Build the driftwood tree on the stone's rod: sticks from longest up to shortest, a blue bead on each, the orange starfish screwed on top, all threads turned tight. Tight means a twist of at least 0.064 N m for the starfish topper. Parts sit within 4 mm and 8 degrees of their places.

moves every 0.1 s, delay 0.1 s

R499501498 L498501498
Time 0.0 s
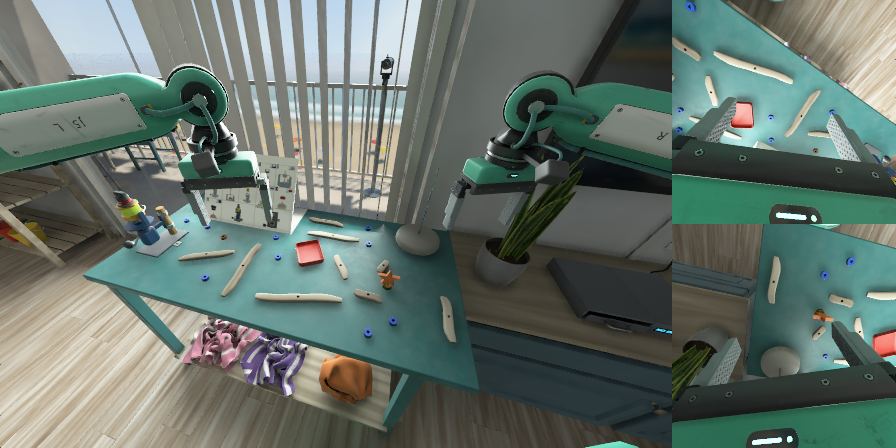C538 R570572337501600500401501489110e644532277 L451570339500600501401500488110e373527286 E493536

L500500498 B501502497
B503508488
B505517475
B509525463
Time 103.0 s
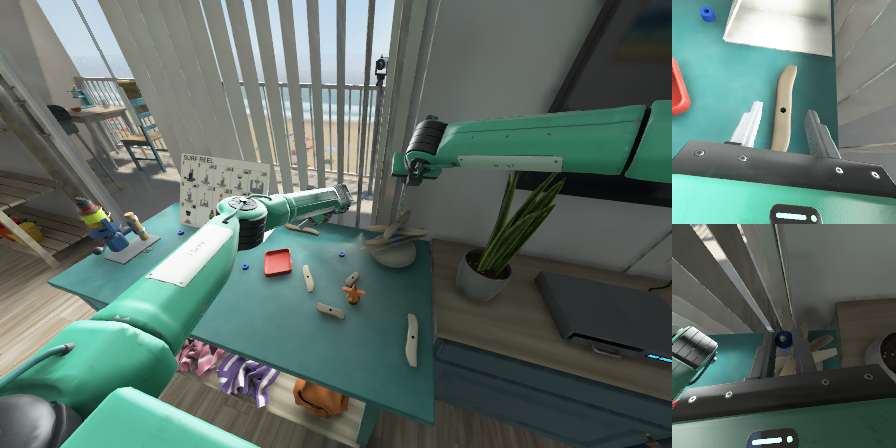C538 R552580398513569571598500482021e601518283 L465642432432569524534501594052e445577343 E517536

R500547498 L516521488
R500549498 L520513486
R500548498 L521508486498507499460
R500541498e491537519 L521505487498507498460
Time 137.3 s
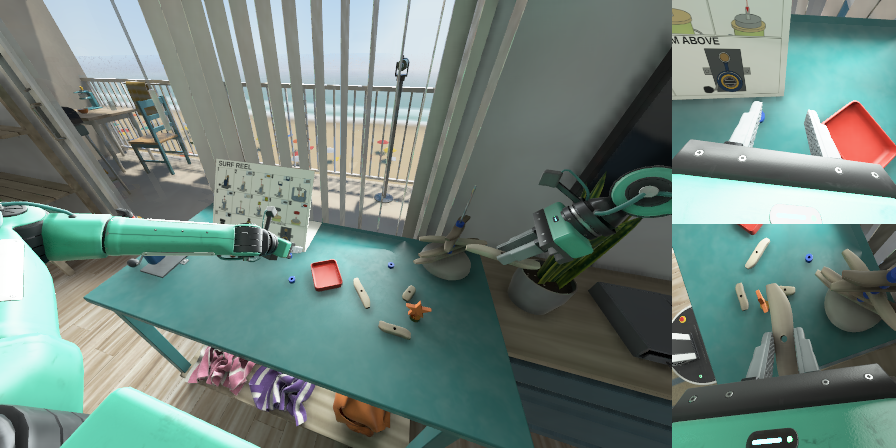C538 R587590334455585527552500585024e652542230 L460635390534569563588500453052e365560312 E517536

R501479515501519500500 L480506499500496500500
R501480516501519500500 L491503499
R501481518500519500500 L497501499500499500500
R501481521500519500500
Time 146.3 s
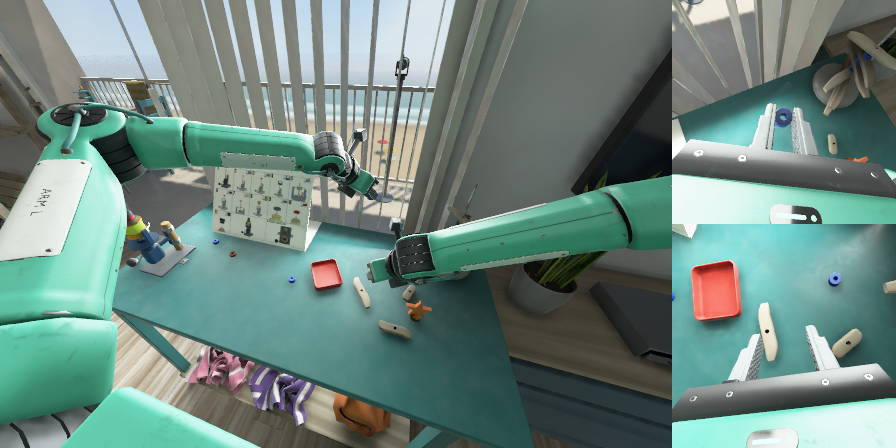C538 R528629351486585551596500527052e605529286 L528583389557570544561500421019e408529332 E517536

R486521492499499500500 L553482492500508499500
R492512494e491513509 L555484491500508499500
L554486491501508500500
L555487491501508500500
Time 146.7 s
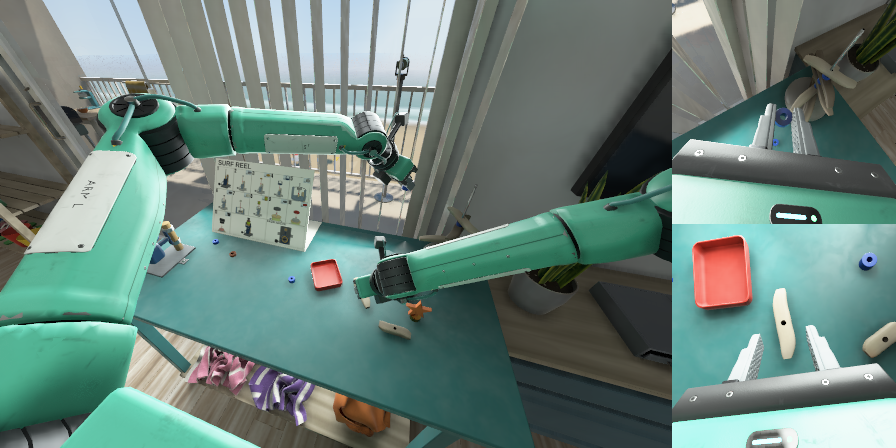C538 R521638348485585551596500528052e601537292 L552574387562570536551499414019e427528336 E517536

L555490492500508499500
L554492492500508499500
L549494492501507500500
R499501498 L540494493501506500500
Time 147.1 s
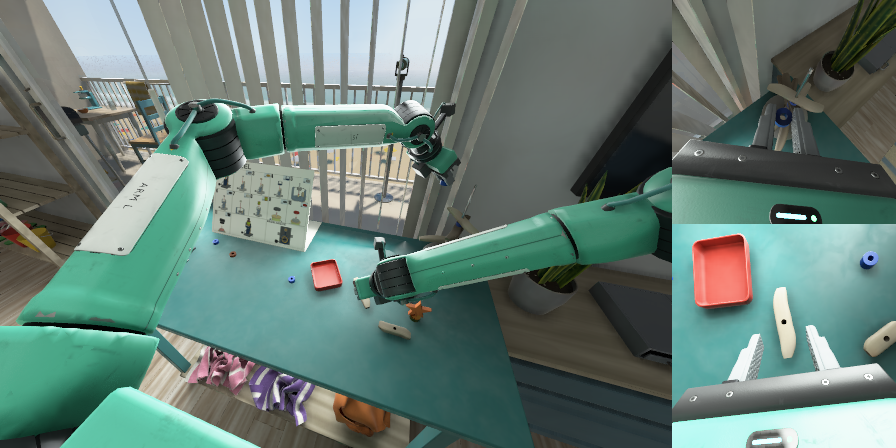C538 R521638348485585551596500528052e600537292 L578569384566570527539500408019e453531337 E517536

L526496494501504499500
L512497496
L504498497
L500499498500500500500
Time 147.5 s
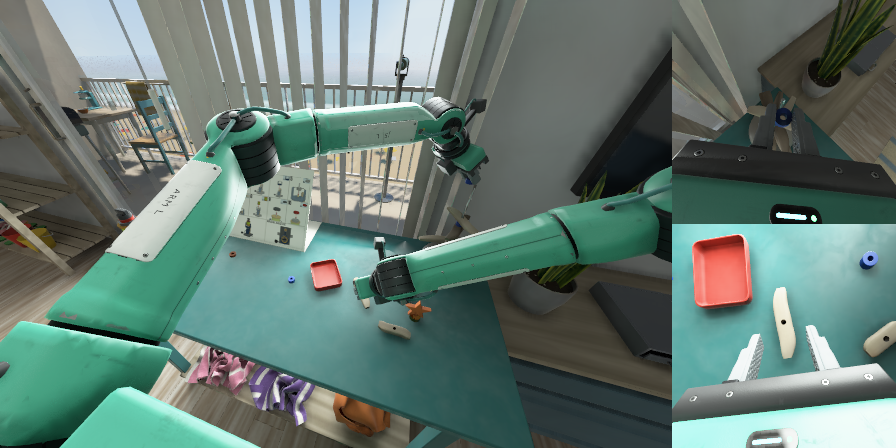C538 R520638348485585551596500528052e600537292 L588568382568569525534500406019e461533336 E517536

hold
hold
hold
hold
R498503497 L498499498
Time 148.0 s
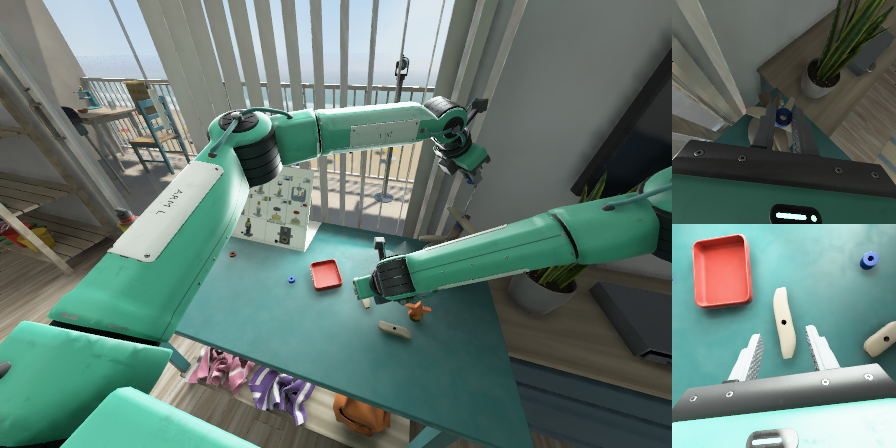C538 R521638348485585551596500528052e600537292 L588568382568570524534500406019e461533336 E517536

hold
R499502498
L499499498
hold
L500499498
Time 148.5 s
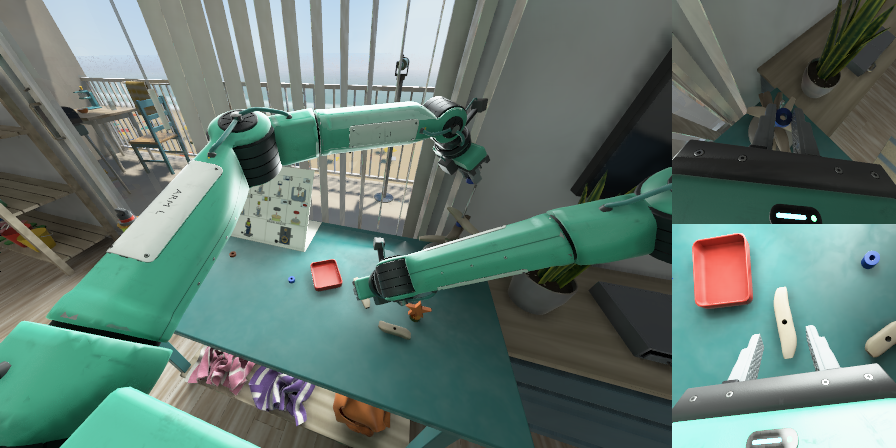C538 R520639348485585551596500528052e600538292 L588568382568570524534500406019e460533336 E517536

L507500501
L513501504
L514503504
L511503502
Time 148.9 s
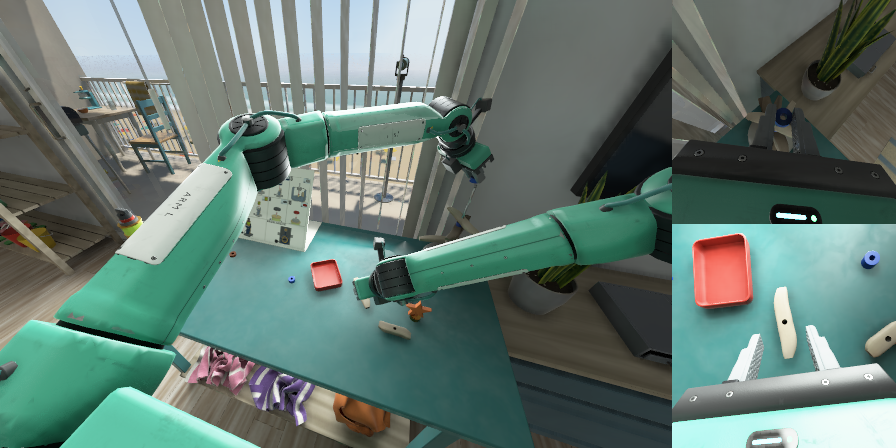C538 R520639348485585551596500528052e600538292 L593569385567570524534500406019e466535335 E517536

L506503499
L501502499
L499501498
hold
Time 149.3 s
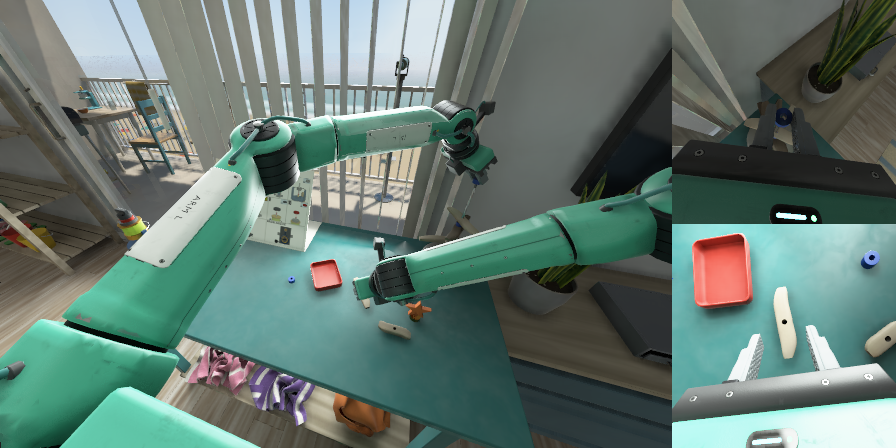C538 R520639348485585551596500528052e600538292 L595570385568570524534500406019e468536335 E517536

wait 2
L499500498
hold
L500501498
L500502497
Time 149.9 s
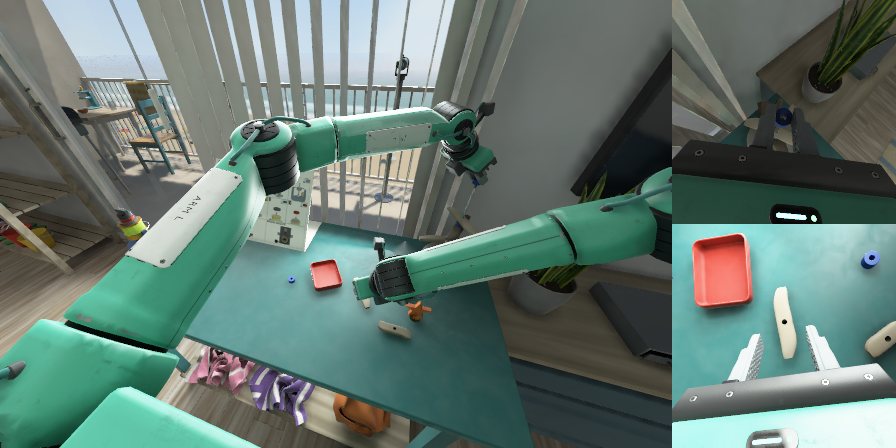C538 R520639348485585551596500528052e600538292 L595571385568570524534500406019e468537335 E517536

L499503497
L498503498
L498503498
L499503497
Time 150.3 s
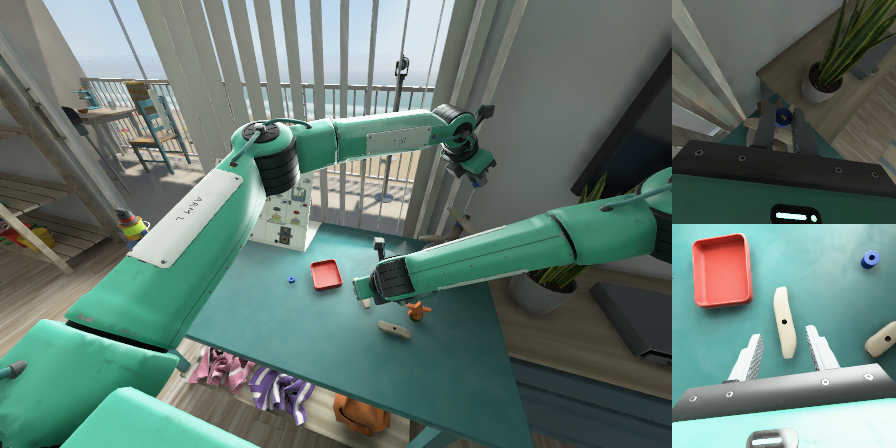C538 R520639348485585551596500528052e600538292 L595572385568570524534500406019e468537335 E517536

hold
hold
hold
R498506502 L499503498
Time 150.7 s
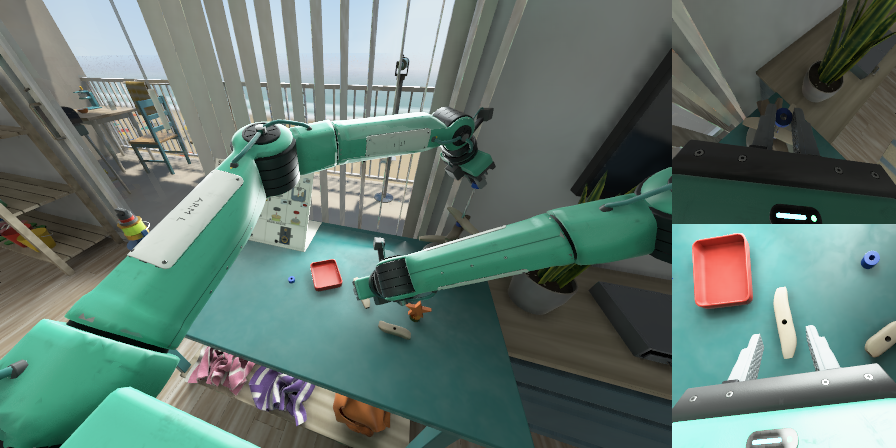C538 R520639348485585551596500528052e600538292 L595573385568570524534500406019e468537335 E517536

R497512507 L499509498
R496521512 L498519498
R495528515e488528512 L498528498
R496526510e488525510 L499536498e516532502
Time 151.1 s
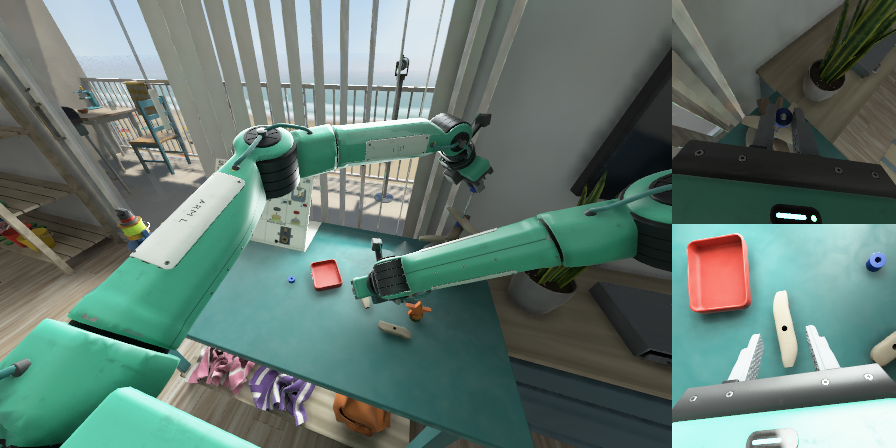C538 R519643352485585550596500529052e598542294 L595577385568570524534500406019e468539336 E517536

R498518503e492519507 L499538498
R500509498 L499531496
R500504497500500500460 L499526497
R500501497500500500460 L499516498
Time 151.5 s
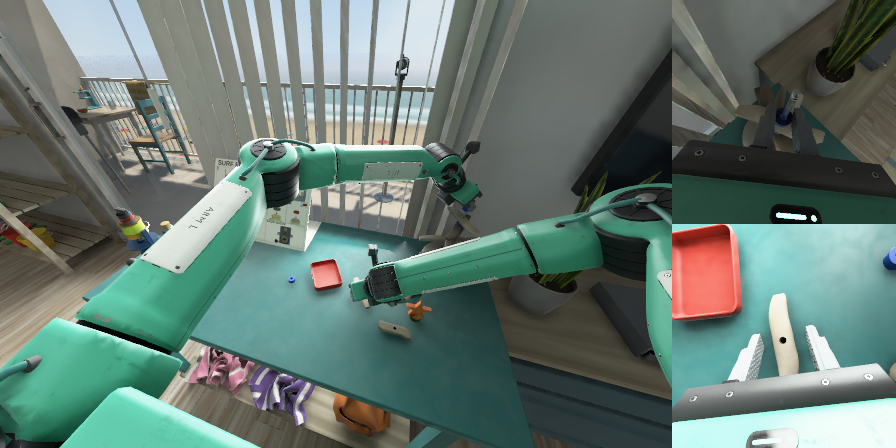C538 R518651355485585551596500528052e596547296 L595593385568570524534500406019e468545337 E517536

R500501497500500500460 L499511497
R499502498500500499474
R499502498
hold
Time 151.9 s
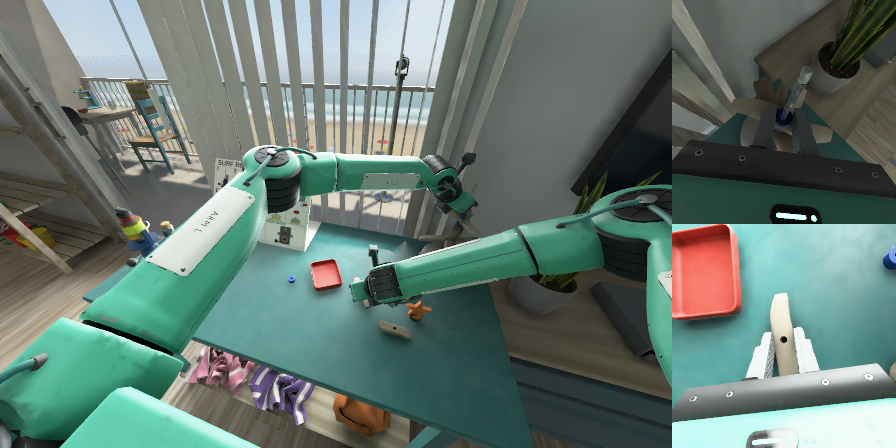C538 R518651355485585551596500529024e596548297 L595598385568569524534500406019e468548338 E517536

hold
hold
hold
L499499498500500500533
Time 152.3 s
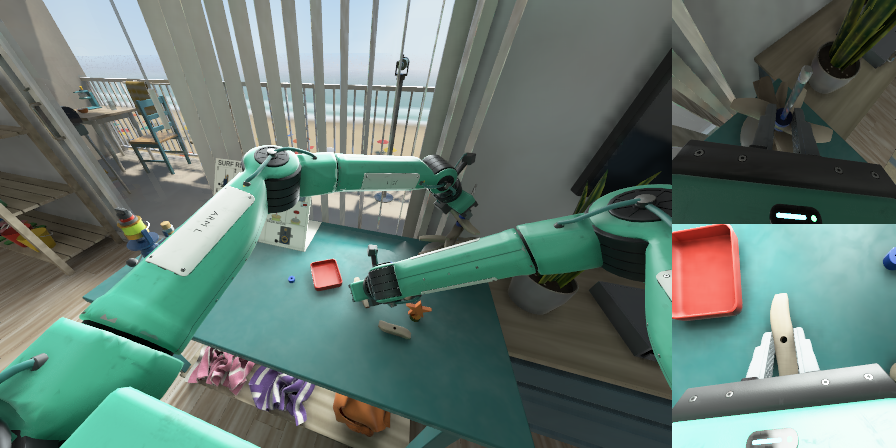C538 R518651355485585551596500529024e596548297 L595598385568570524534500406019e468548338 E517536

hold
hold
hold
hold
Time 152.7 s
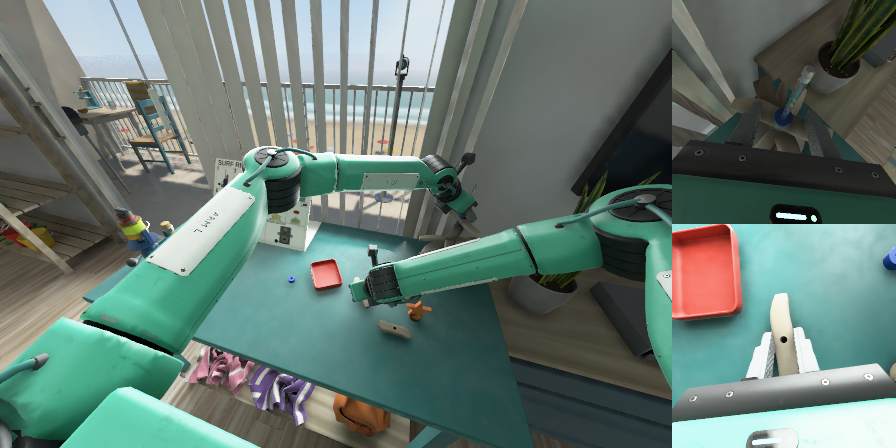C538 R518651355485585551596500529024e596548296 L595598385568570524534499406052e468548338 E517536

hold
L497496496
L493493495
L484487494501499500500
L472483492501498500500
L460486495501495500500
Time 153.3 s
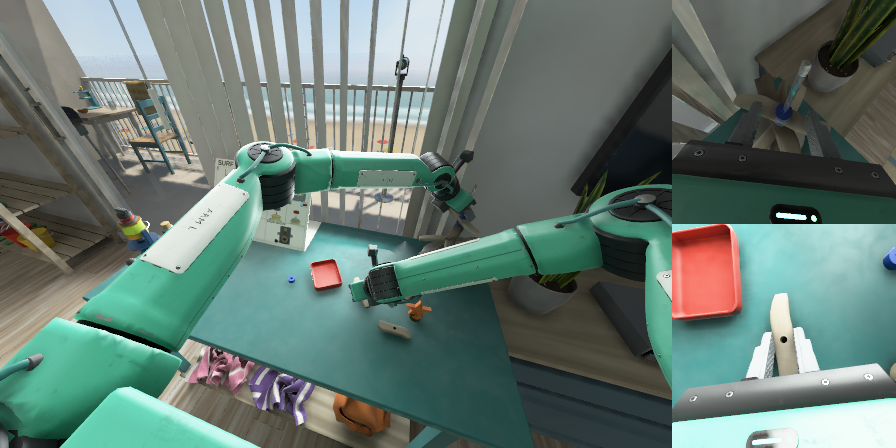C538 R518651355485585551596500529024e596548296 L591596384568570524534500406052e464545338 E517536

L452498500500492500500
L447507504500489501500
L446512506500488501500
L446513506500488501500e472503502
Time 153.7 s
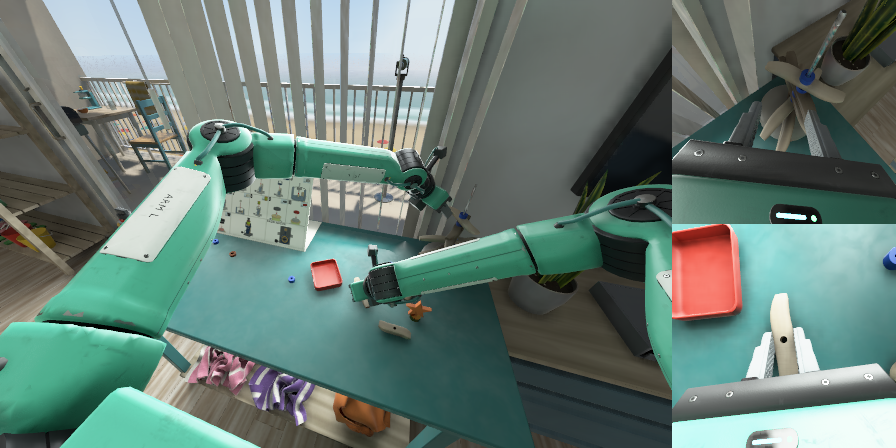C538 R519651355485585551596500528024e596548297 L572594385565569532545500411052e446537340 E517536

L445514506500488500500
L446513506500488500500
L446514505500488501500
L445514505500488501500e474512500
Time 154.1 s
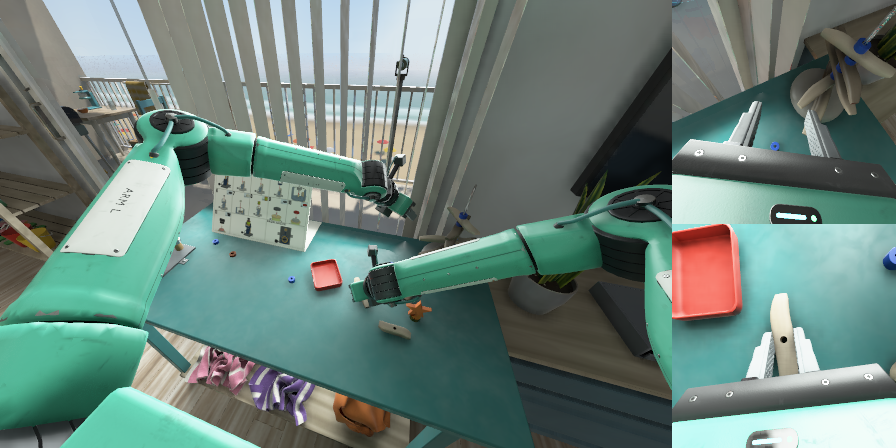C538 R519651355485585551596500528024e596548297 L549599389558569543560500420052e428534339 E517536

L446514505500488501500e476512499
L446513506500488501500e476514498
L446514505499488501500e476514497
R500498497 L447513505499488500500e478515497
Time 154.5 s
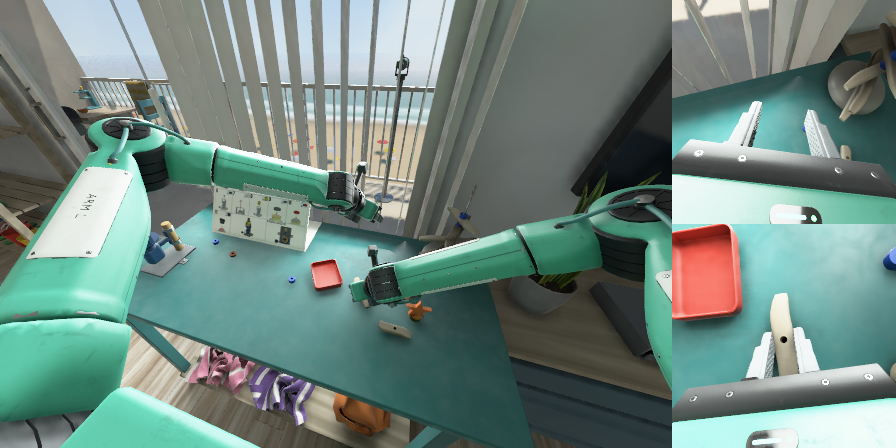C538 R519651355485585551596500529024e596548297 L525605392549569553574500432052e411536336 E517536

R500492497 L446514505500488500500e479515496
R504481499500501500500 L446514505500488501500e479516495
R510469501500502500500 L446513505500488501500e480515494
R519462504500504500500 L446513505500488501500e483513494
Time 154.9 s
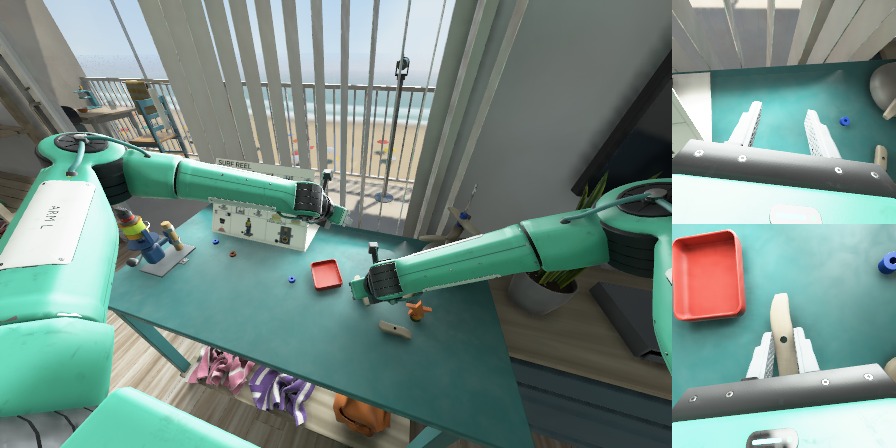C538 R519647355485585551596500528024e597544295 L502610395539569561585500447052e395541330 E517536

R527460507500505500500 L446513504500488501500e483514493
R533461509500506500500 L447512505500488500500e485513493
R537460511500507500500 L445514505500487500500
R537461511499508500500 L445513505500487501500
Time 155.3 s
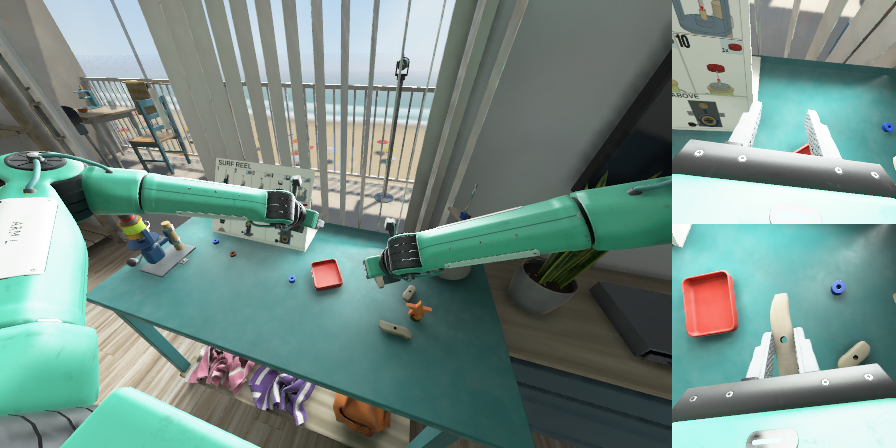C538 R530629359489585552598500521024e604530288 L478615399527569567593500462052e380546323 E517536

R536463510499508500500 L446513504500488501500
R537462511500507499500e512491487 L446512505500488500500
R537462511500507499500e511494489 L446512505500488500500e490517493
R538461511500508500500e511498490 L445513505500488501500e492515494
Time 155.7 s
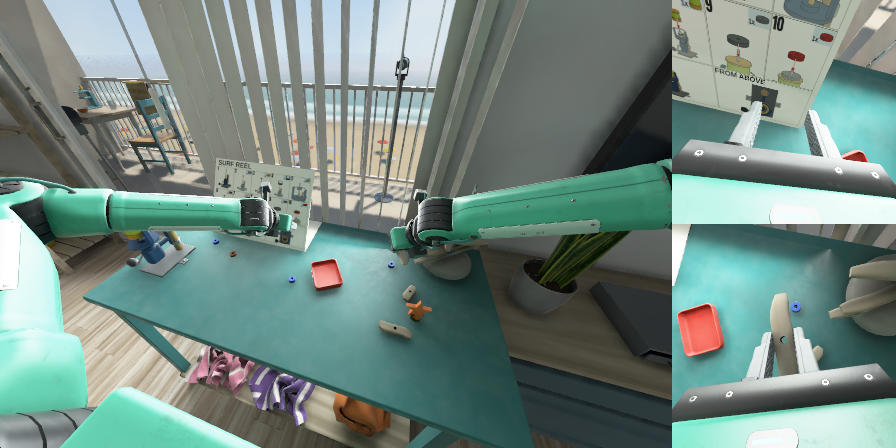C538 R548610365495585553600500509024e613518275 L451621402513569571598499483052e365555311 E517536

R537463510500508500500e511502492 L446513504500488501500e496510496
R538462510500507500500e509503495 L446512504500488500500e497507498
R538462511500507500500 L446512504500488500500e499505499
R538461511501507499500 L444512504500488500500e500504500
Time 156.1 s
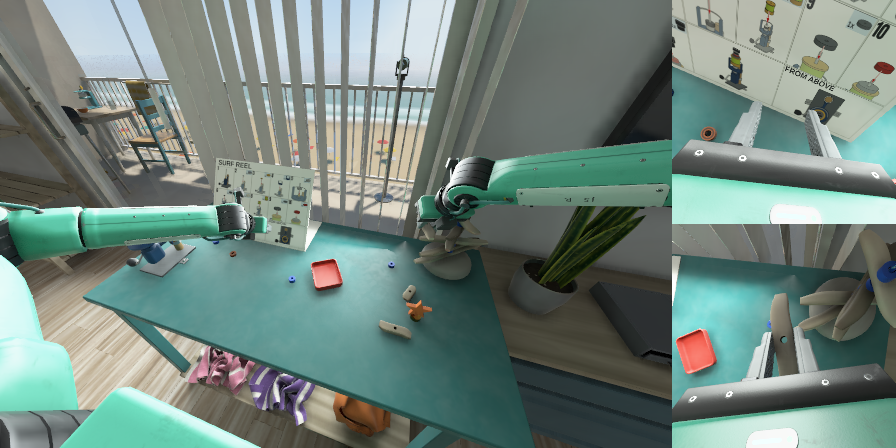C538 R562595369500585553600501499024e618514268 L431626404502570572600500498052e359558305 E517536

R537462510500508499500 L445512504500488501500e501505502
R536462510500508500500 L445512504500488501500e503503505
R533466509500507500500 L446513504500488500500e505501508
R527474507500505499500 L449511504500488500500
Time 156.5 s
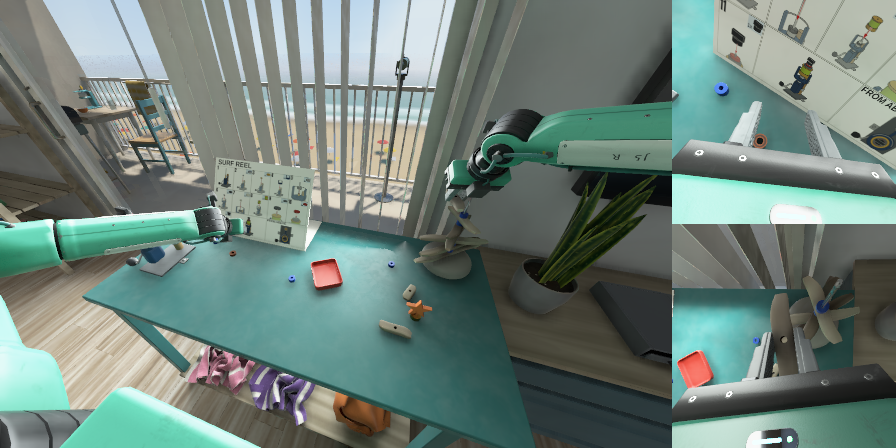C538 R580576375507585552599500487024e622511261 L404632408487570571598500518052e353561296 E517536

R518482504500503499500 L451511503500489501500
R510491502501502500500 L461508502501491501500
R504496500 L474506500500494500500
L486503499500497500500
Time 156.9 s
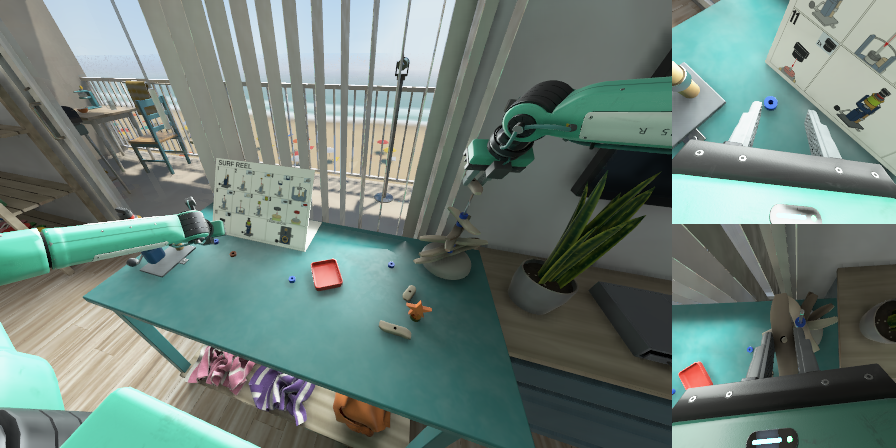C538 R586570378509585552599500483024e622510260 L386637410477569568595500532052e352563293 E517536

hold
hold
hold
hold
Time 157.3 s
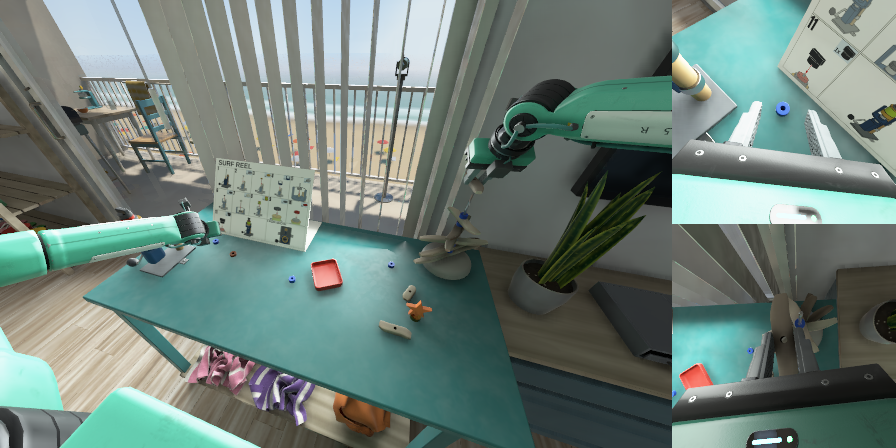C538 R587569378509585552598500483024e622510260 L382637410476569568594500534052e351563293 E517536

hold
R501500498 L501500497
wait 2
L501499498
hold
R502500499
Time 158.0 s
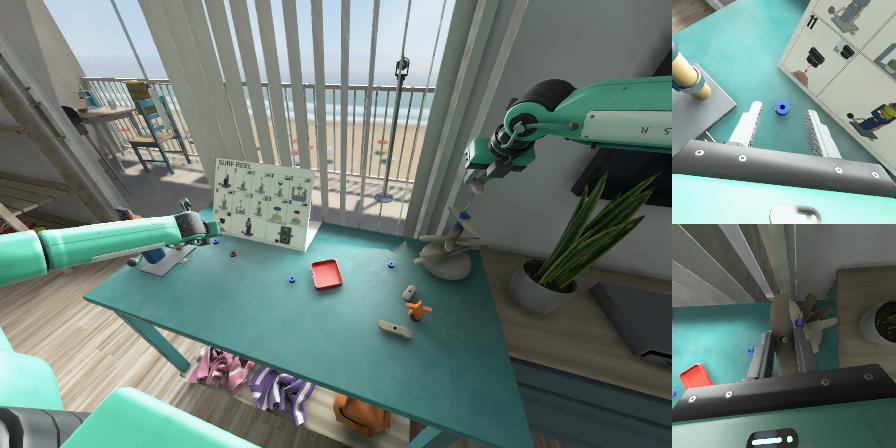C538 R587569378509585552598500483024e622510260 L383637410476569568594500534052e351563293 E517536

R510501506 L500500498
R517502513
R518503513
R514503510
